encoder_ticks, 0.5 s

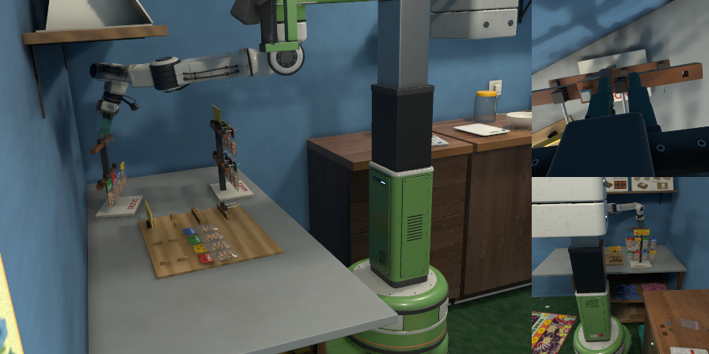R joints 14 84 82 48 -65 -77 -47, 894 -447 1090, 35 -10 -93, -27 -96 1, 20. Torso joints 548. Base. Camera 899 1550 1459, -29 -91 -29, -95 31 -6
2203,3001,2985,2596,1307,1176,1509,20,548,0,0,2048

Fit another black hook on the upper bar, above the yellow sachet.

2072,3030,3023,2944,1324,1097,1282,20,545,0,0,2048
